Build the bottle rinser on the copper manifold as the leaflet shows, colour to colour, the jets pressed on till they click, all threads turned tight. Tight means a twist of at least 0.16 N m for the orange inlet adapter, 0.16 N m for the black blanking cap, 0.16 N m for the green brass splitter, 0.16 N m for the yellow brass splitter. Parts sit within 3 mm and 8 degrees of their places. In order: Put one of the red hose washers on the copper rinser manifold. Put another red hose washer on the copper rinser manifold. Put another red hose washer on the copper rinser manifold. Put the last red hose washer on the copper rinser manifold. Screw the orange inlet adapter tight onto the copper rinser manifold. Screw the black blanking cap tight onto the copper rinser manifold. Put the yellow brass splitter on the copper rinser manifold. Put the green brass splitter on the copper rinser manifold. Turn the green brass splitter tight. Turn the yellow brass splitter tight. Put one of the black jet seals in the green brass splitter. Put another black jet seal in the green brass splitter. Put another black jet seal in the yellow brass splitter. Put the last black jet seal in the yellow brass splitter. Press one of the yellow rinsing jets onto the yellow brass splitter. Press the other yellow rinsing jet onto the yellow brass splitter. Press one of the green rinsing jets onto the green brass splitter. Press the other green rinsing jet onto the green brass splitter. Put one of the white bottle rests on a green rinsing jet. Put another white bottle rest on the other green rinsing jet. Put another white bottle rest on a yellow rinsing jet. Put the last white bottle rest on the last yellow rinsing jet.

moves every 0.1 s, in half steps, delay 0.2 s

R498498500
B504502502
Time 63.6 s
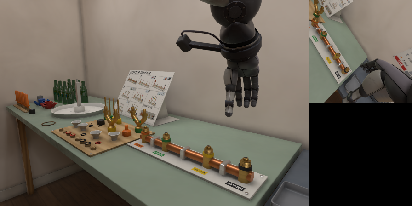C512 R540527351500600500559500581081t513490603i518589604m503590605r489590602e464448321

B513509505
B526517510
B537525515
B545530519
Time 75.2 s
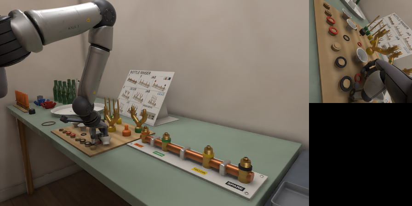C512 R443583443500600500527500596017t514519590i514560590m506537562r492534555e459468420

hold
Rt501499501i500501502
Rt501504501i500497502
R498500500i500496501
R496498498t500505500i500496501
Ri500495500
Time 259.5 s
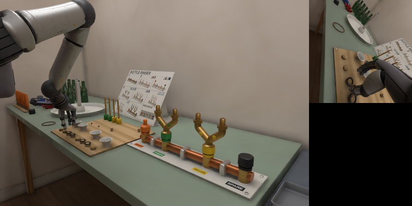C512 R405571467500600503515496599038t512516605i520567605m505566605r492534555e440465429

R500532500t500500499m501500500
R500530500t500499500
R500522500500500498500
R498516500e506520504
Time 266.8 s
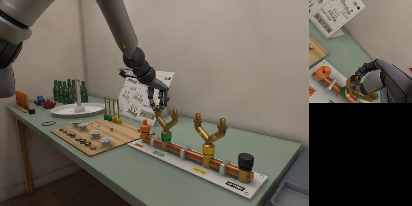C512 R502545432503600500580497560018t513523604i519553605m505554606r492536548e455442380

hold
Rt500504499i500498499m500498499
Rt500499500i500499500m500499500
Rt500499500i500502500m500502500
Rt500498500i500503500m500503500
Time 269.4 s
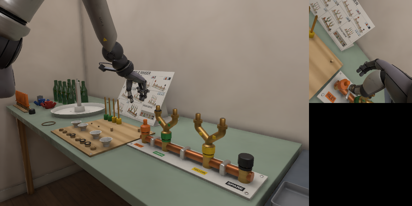C512 R480540445503600501573497569034t513516605i520563605m505562606r492533556e446436388

R377536538502476500500e509524548
R377536534502476500500e505528556
R378538530500478500500e499532564
R376540524500478502500e493536570
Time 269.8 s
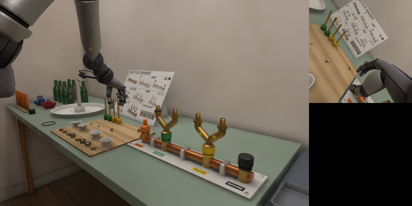C512 R459546453503600501563497578034t513516605i520563605m505562606r492533556e449440395

R376542520502478502500
R376546514502480502500
R380550512502482502500
R388558508500484500500
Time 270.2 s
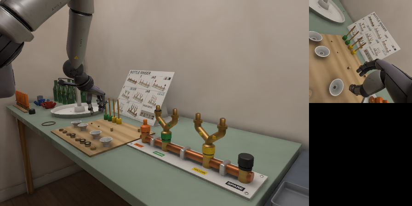C512 R437554458502600502552497586034t513516605i520563605m505562606r492533556e448446408

R402564504500486500500
R430562501500488500500
R460552499
R484532498
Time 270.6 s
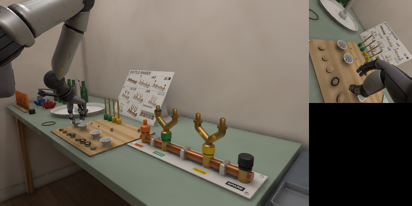C512 R417564460502600502543497590034t513516605i520563605m505562606r492533556e442456423

hold
hold
hold
hold
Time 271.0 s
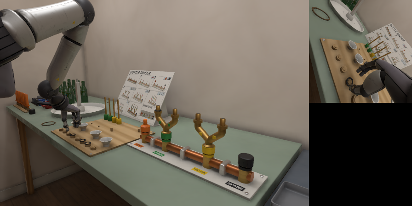C512 R412571460502600503540497592034t513516605i520563605m505562606r492533556e440464429

hold
R500500500
R502500500
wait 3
R498512500
R496526500
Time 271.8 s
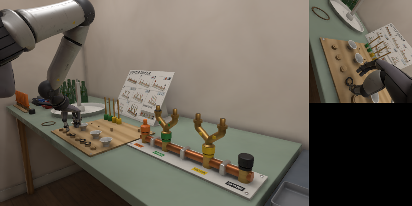C512 R412571460502600503540497592034t513516605i520563605m505562606r492533556e440464429

R496534500
R498532500
R500524500
R500516498
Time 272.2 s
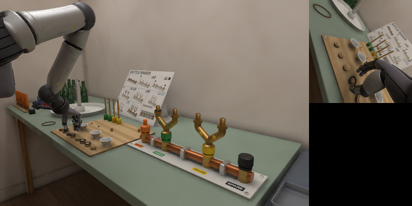C512 R412575460502600503540497592034t513516605i520563605m505562606r492533556e440467431

hold
hold
R498500500
hold
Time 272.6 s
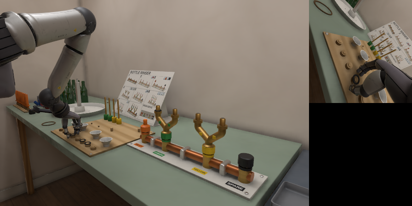C512 R412578460502600503540497592034t513516605i520563605m505562606r492533556e440471432

hold
Rt500505500i500495500m500495500
R500500500m500494500
Rt500505500i500494500
Rt500505500i500494500m500494500
Rt500504500i500494500m500494500
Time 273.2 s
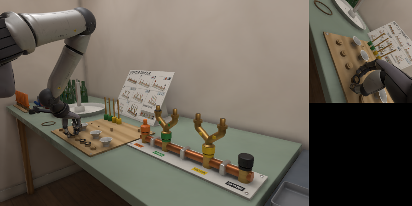C512 R412578460502600503540497592026t513520605i520559606m505558606r492533556e440471432

Rt500504500i500494500m500494500
Rt500502499i500498499m500499499
Rt500507498i499497499m500498498r500500498
Rt501509498
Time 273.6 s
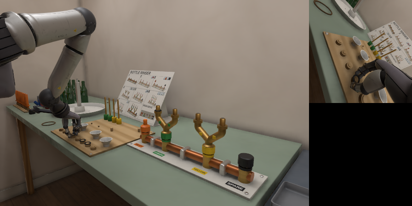C512 R412578460502600503540497592019t513522605i520554606m505553606r492533556e440471432

Ri499496499m500496499r500500497
hold
Rr500500498
Rt500508498r500500498
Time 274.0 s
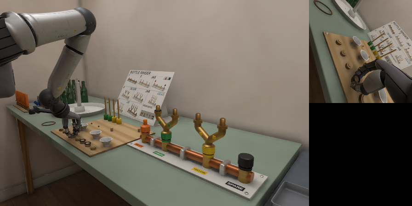C512 R412578460502600503540497592019t513523605i520555606m505554605r492534553e440471432

hold
R498498500r500500498
R498488500
R498474500
R500458500r500501499
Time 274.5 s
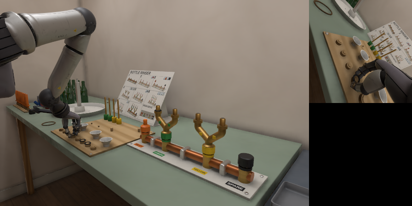C512 R412578460502600503540497592018t513523605i520555606m505553606r492534551e440471432

R502446500
R516434498500502500500
R536428495500506502500
R566430491500510500500r500501499e533428427
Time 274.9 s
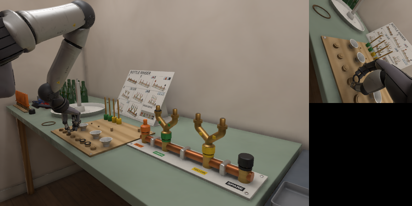C512 R412572460502600503540497592018t513523605i520555606m505553606r492534549e440465430

R590436485500512500500
R606444482500516500500
R612450478500518500500
R614454474500520500500
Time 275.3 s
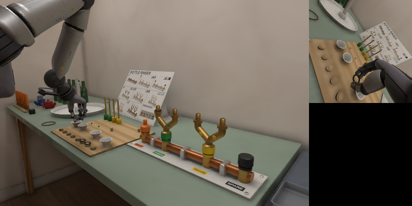C512 R422560458502600503544497590018t513523605i520555606m505553606r492535548e445452418

R614458470500520500500
R617460468498522500500
R617462466498522500500
R615462464498524500500
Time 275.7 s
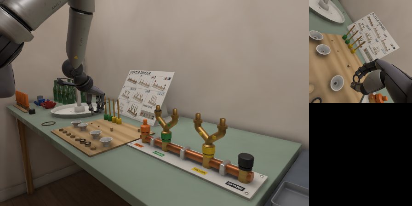C512 R443551454501600503554497584018t513523605i520555606m505553606r492535548e450444401

R613464460500524500500e497478438
R613464456500524498500e495482446
R613466454500524498500
R611466452498524498500
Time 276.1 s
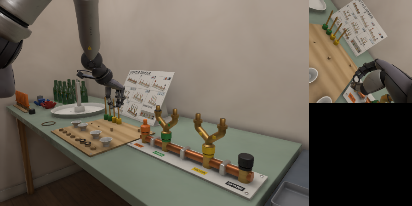C512 R464545447501600502566498575018t513523605i520555606m505553606r492535548e450438388

R611466450498522500500
R609468446500522500500
R607470442500520500500
R605474438500520498500
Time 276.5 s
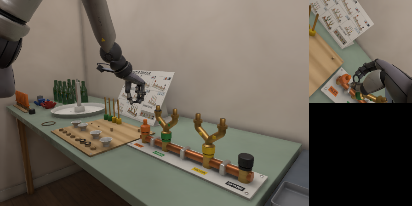C512 R484539438501600502576498565018t513523605i520555606m505553606r492535548e448435382

R603478434498518498500
R597492434498516498500
R587506435498514500500
R561524451500510500500
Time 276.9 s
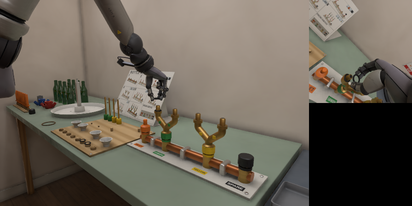C512 R503534427501600502583498555018t513523605i520555606m505553606r492535548e447435380

R534532471
R510524488500504498500
hold
R498500502
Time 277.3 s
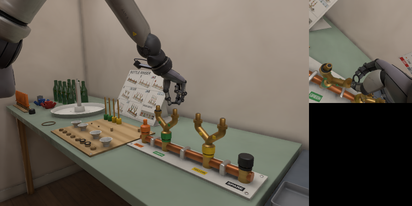C512 R516538417501600501587498550018t513523605i520555606m505553606r492535548e453439377

R498498502
hold
hold
R498504500
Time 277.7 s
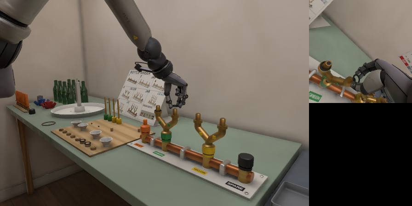C512 R516539417502600501587498549018t513523605i520555606m505553606r492535548e454440377

R496508502500500498500
R496518502
R498526500
R498526500
R498520500
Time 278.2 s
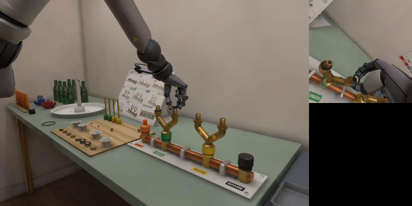C512 R516541417502600501587497549018t513523605i520555606m505553606r492535548e455442376

R498510502
hold
hold
Rt500506499i500496499m500497499
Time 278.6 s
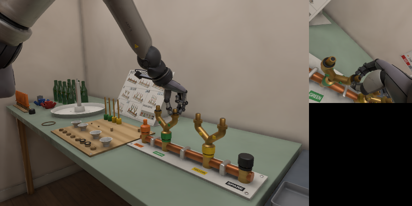C512 R516545417503600501587497549018t513523605i520555606m505553606r492535548e458444374

R498500500t500502500i500499500m500499500
Rt500499500i500501500m500501500
Rt500498500i500503500m500503500
Rt500497500i500504500m500504500
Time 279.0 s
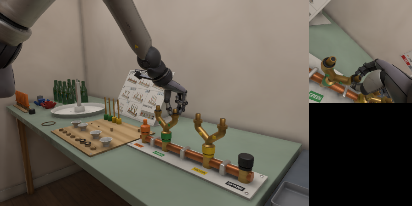C512 R516545417503600501587497549019t513522605i520554606m505553606r492535548e458445374

Rt500496500i500505500m500505500
Rt500496500i500506500m500507500r500499503
Ri500504500r500499505
Rr500499505
